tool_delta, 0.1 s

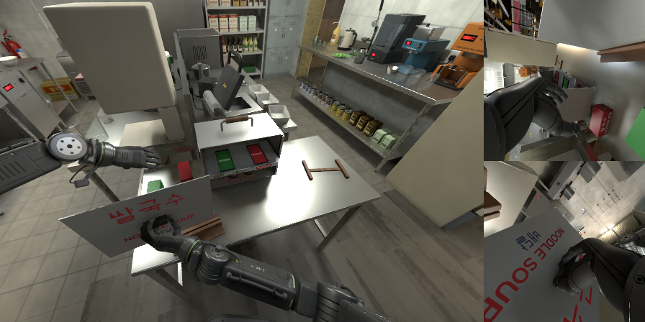R -234 488 245, -45 -2 89, -89 0 -45, 34, tips 12 20 104, 18 50 103, 2 82 106, -11 58 102, -23 60 92. L -310 412 398, -2 82 57, -100 -1 -2, 50, tips 12 -8 105, 18 -70 106, 3 -70 106, -11 -70 102, -23 -72 92. Base. Camera 671, 0 70 72, 100 0 0

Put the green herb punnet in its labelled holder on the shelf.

R492488497500500500485t502533485i499499500m502458488r500500500l500501500 L504500511496500501513t500509500i500491500m500491500r500491500l500492498
